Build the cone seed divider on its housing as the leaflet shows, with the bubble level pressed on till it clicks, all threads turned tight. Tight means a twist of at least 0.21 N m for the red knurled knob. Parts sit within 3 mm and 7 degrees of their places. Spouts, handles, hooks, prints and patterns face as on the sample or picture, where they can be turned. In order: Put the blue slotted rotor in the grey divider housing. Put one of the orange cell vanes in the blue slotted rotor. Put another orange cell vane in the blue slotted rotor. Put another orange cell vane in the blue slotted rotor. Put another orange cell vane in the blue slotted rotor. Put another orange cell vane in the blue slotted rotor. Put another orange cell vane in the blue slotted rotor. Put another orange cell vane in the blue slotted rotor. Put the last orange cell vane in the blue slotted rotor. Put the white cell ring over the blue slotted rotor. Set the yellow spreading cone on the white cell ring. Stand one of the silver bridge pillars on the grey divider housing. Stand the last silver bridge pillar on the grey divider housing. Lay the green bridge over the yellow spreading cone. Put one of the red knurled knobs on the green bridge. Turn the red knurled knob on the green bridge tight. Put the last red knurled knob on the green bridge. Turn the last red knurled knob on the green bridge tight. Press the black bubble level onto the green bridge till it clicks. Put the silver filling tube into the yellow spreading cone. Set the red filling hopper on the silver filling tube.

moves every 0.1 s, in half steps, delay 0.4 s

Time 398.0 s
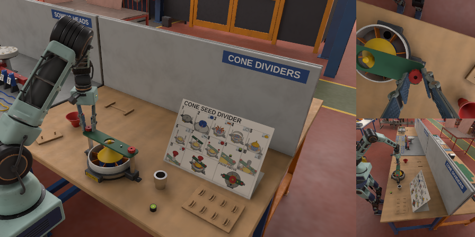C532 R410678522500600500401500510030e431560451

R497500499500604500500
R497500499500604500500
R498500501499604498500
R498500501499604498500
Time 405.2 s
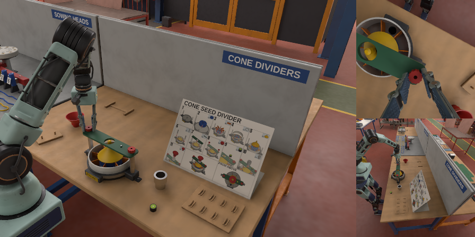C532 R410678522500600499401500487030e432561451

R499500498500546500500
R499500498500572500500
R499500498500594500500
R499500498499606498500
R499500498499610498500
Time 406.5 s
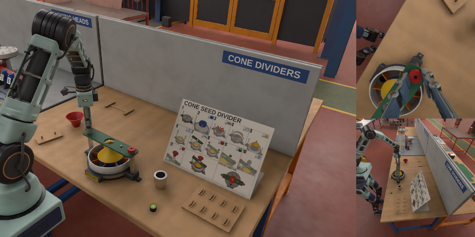C532 R410678522499600500483500599030e419556452

R498498501499608498500
R498498501499612498500
R499498503499610498500
R499498503501610497500
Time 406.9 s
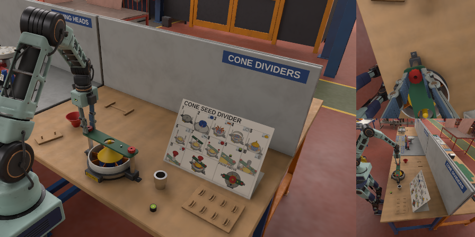C532 R410678521500600500568500573030e410554453

R499498503501608497500
R501498502501610497500
R501498502501610497500e460500504
R501498502501608497500
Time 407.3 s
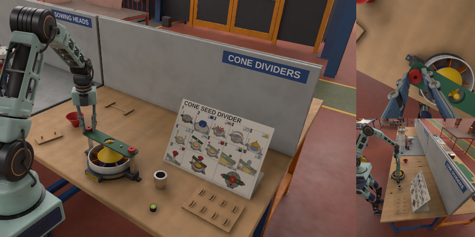C532 R410678521500600499600500500030e403553454

R501498502501610497500
R501498502499610498500
R501498502498606496500
R503498501498604496500
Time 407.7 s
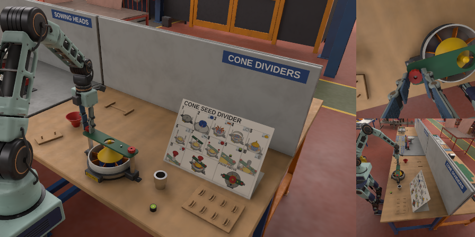C532 R410678521499600499575500434030e398553455

R503498501499584498500
R502498499499560498500
R502498499499534498500
hold
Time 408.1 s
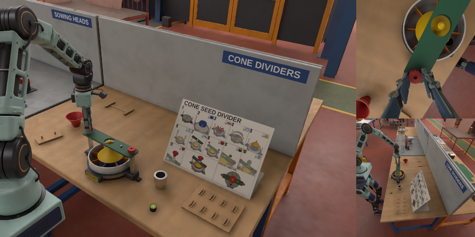C532 R410679522499600500504500400030e391554456

hold
hold
hold
R500496500
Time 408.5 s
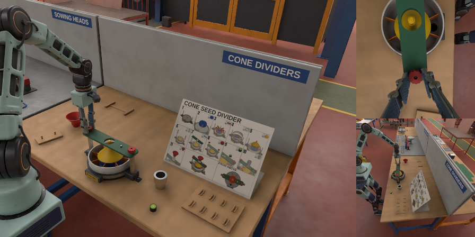C532 R410679522500600499459499409030e387555456

hold
hold
R500496500500502500521
hold
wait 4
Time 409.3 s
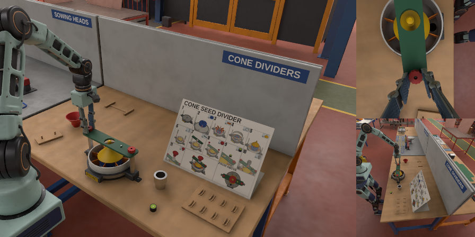C532 R410678522500600499459499409032e387555456

hold
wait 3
R500502500
hold
hold
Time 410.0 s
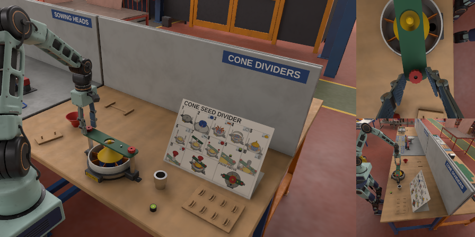C532 R410678522500600499458499409051e387555456

hold
R500488500
R502472499
R505454493
R512448479500496500500
R527466449500490500500
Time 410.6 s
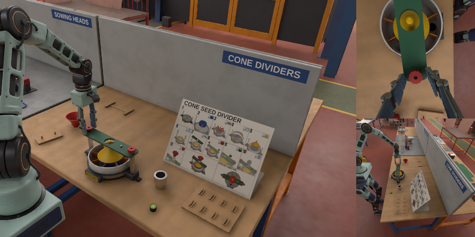C532 R410678522500600499458499409051e386555456

R542492422500486500500
R550512407500484500500
R550522407498484501500
R549526408498484501500
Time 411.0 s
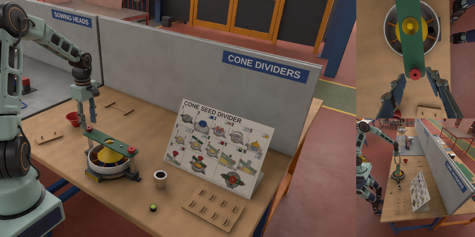C532 R411670520500600499459499409051e387551451

R551528409498484501500
R555526411500484500500
R558526414499484498500
R563526419497482499500
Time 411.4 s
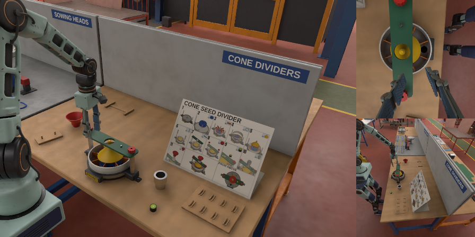C532 R421671501500600500470500405051e393544441

R569526422498482501500
R575528426500484500500
R579528429499484498500
R582528431499482498500
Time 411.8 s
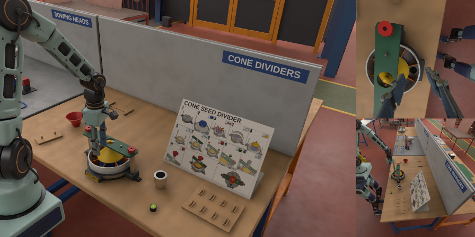C532 R433677482500600500482500402051e399541434

R586528439499482498500
R588526444499482498500
R591526449499482498500
R594528450500484500500
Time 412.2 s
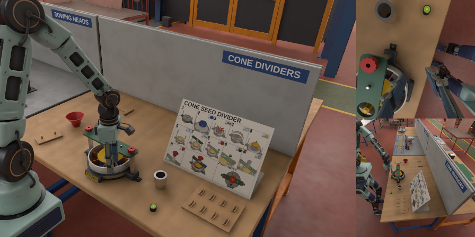C532 R449683466499600500494500400051e409542433

R590530452500484500500
R578540460499486498500
R560548469499490498500
R536544483499494498500
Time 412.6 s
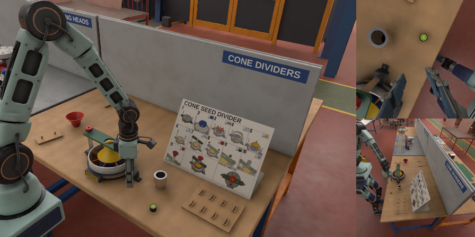C532 R468689453500600500508500400051e423546434

R514530493
R502514499
hold
R500500500
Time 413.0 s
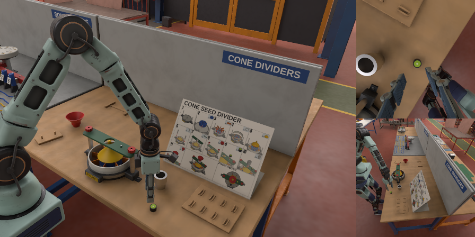C532 R486699444499600500518500402051e441555434

hold
R500502500
R500512500
R500524500
